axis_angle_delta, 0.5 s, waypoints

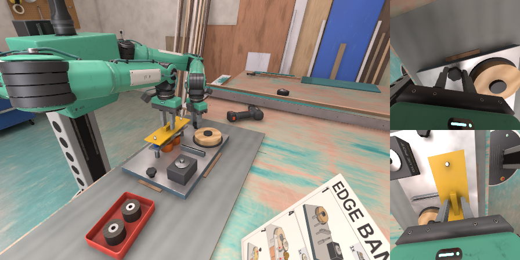R 473 52 941, 0 0 -100, -100 0 0, 29. L 502 238 865, 0 -1 -100, 89 -45 0, 34. Base. Camera 891 -487 1317, -41 75 -51, 88 48 -1

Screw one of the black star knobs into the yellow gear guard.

right position: 0.6 -2.2 2.7; rotation: -0.07 -0.01 1.00 1.5; gripper: 5.2
left position: -0.1 -0.4 6.5; gripper: 2.5
base: 0.0 0.0 0.0
